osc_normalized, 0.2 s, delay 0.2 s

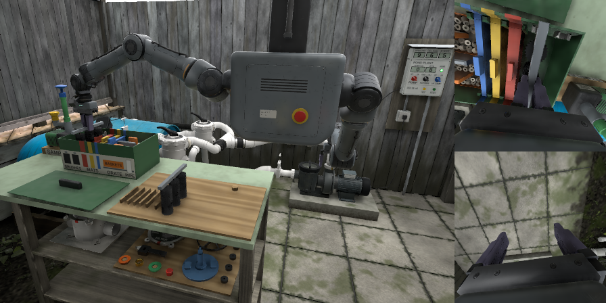R 582 -280 782, 0 0 -100, 0 100 0, 94. L 151 886 1019, 0 0 -100, 4 100 0, 13. Base. Camera -931 -18 1373, 92 20 -35, 22 -98 2

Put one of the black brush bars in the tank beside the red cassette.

[0.000, 0.000, 0.000, 0.000, 0.000, 0.000, -1.00, -0.002, 0.000, -0.096, 0.000, 0.000, 0.000, 0.82, 0.000, 0.000, 0.000]
